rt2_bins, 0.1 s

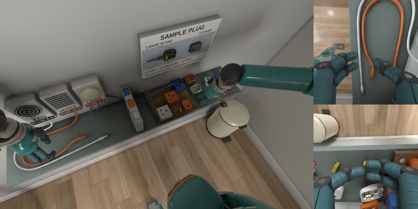R 468 -280 14, 17 -1 -99, -8 100 -2, 0, tips 0 -10 129, 12 8 130, -12 8 131. L 446 376 87, 0 0 -100, 100 5 -1, 30, tips 0 24 146, 12 -23 147, -12 -23 147. Base. Camera 212 94 633, 43 -21 -88, -35 -93 5

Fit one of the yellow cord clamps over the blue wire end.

0 128 128 127 128 128 128 255 128 128 128 128 128 128 128 128 128 128 128 128 128 128 128 194 128 128 128 128 128 128 128 128 128 128 128 128
